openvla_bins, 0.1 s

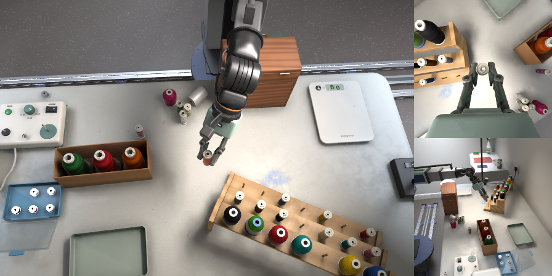R 3 44 887, -30 78 55, -87 -46 18, 21. Camera 1003, 3 -42 -91

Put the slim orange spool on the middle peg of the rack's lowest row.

146 135 129 127 127 124 30
